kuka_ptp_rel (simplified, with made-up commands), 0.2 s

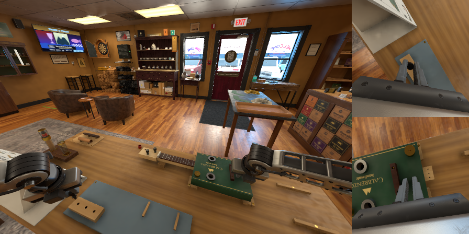R joints 81 44 -100 101 -125 67 75, 521 -200 62, 42 -6 -91, -13 -99 0, 12. L joints 76 101 -96 133 -123 69 79, 314 425 97, 29 22 -93, 62 -79 0, 16. Torso joints 474. Base. Camera 130 17 518, 88 16 -44, 18 -98 0

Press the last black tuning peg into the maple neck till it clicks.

R: PTP_REL {A1 -0.01, A2 -0.04, A3 0.00, A4 -0.10, A5 0.04, A6 -0.03, A7 -0.06}
L: PTP_REL {A1 2.52, A2 -3.47, A3 5.33, A4 -0.97, A5 5.18, A6 5.87, A7 -2.69}
L: GRIP(0.0)
